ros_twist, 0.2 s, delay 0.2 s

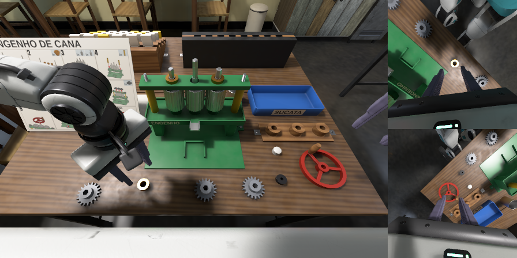R 334 -365 233, 0 0 -100, 77 64 0, 41. L 298 144 102, 0 0 -100, -80 60 0, 54. Base. Head 0 55. Camera 142 0 509, 57 0 -82, 0 -100 0

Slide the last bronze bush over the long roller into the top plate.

right_twist: {linear: {x: 0.000, y: 0.000, z: 0.000}, angular: {x: 0.00, y: 0.00, z: 0.00}}
right_gripper: {position: 0.041}
left_twist: {linear: {x: -0.004, y: 0.003, z: -0.058}, angular: {x: 0.00, y: 0.00, z: 0.00}}
left_gripper: {position: 0.054}
cmd_vel: {linear: {x: 0.000, y: 0.000}, angular: {z: 0.00}}
head: {pan: 0.00, tilt: 0.00}
